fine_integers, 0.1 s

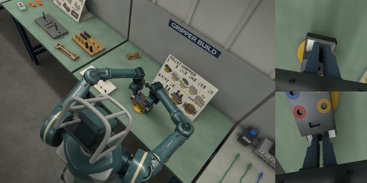R 529 -106 112, 0 0 -100, 95 -32 0, 8. L 575 32 109, 0 0 -100, 95 -32 0, 10. Base. Camera -185 -212 1253, 55 17 -82, 44 -89 11
52940,-10580,11151,-25500,-18315,-75,753,57464,3165,10940,-25496,-18310,30,952,0,0,0

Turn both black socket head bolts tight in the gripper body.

52570,-10411,11151,-28798,-12365,20,0,57724,2940,11002,-28816,-12431,19,0,6,5,-1
